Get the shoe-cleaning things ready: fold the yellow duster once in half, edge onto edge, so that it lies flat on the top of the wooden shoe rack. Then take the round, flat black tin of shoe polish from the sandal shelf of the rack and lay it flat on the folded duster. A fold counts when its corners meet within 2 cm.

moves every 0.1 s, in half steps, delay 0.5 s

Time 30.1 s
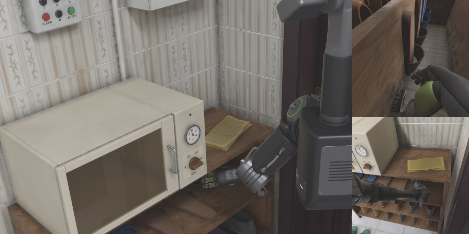C526 R520756636464558573407487465083t516498613i525601609m506602614r489601610l471597591e544693550

Re488536493
Re486534495
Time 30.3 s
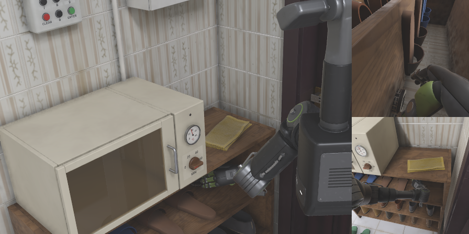C526 R520756636464558573407487464083t516498613i525601609m506602614r489601610l471597591e542697548

R498500499e486534495
Re488534496
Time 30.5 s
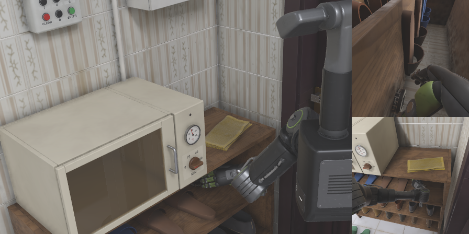C526 R520756636464558573407487465083t516498613i525601609m506602614r489601610l471597591e541700547

Re492528497
Re494524498
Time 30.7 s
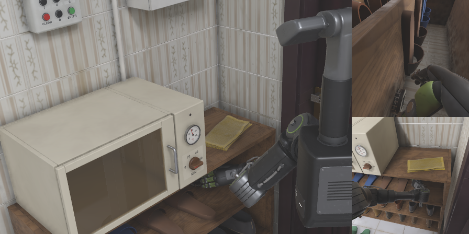C526 R520756636464558573407487465083t516498613i525601609m506602614r489601610l471597591e539704546

Re496518499
Re496516499
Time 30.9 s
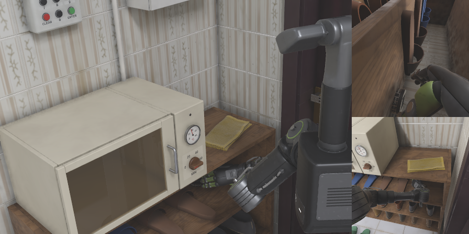C526 R520756636464558573407487464083t516498613i525601609m506602614r489601610l471597591e538707546

R500500500
hold
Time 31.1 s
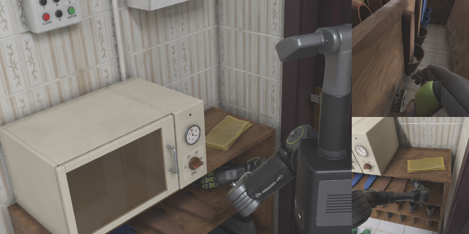C526 R520756636464558573407487465083t516498613i525601609m506602614r489601610l471597591e537710545

hold
hold
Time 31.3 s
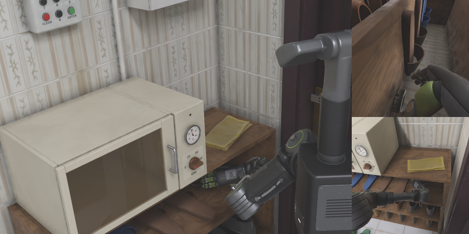C526 R520756636464558573407487465083t516498613i525601609m506602614r489601610l471597591e536713545

hold
R483506502500492490500
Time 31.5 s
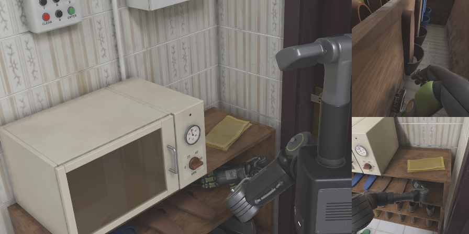C526 R520756636464558573407487465083t516498613i525601609m506602614r489601610l471597591e535714545

R465514509499484482500
R457518520500484480500
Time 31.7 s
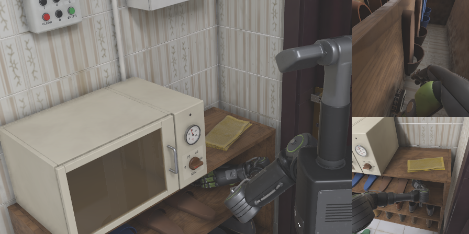C526 R520756636464558573407487464083t516498613i525601609m506602614r489601610l471597591e535715545

R460516530501488486500
R466514534502492491500
R472510536501496496500
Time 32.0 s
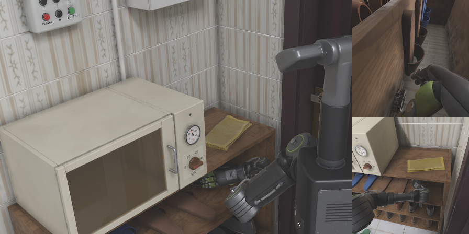C526 R520756636464558573407487464083t516498613i525601609m506602614r489601610l471597591e535715545

R478508536
R480506533501500498500
